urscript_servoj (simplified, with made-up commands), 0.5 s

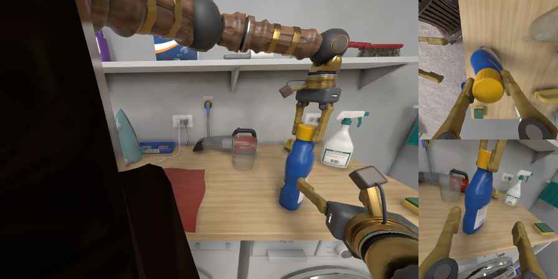R joints 44 12 96 94 -33 43 81, 497 141 158, 78 61 -17, 62 -79 0, 100. L joints 101 34 72 71 101 81 -162, 582 249 246, 0 0 -100, 30 96 0, 47. Torso joints 590. Camera 142 78 373, 50 79 -35, 84 -54 -1
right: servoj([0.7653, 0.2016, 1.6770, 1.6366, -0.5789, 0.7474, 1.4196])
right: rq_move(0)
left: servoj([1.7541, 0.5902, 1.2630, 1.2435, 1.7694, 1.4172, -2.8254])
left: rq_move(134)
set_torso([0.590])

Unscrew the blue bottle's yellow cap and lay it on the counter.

left: servoj([1.7589, 0.5918, 1.2649, 1.2450, 1.7726, 1.4231, -2.8263])
left: rq_move(158)
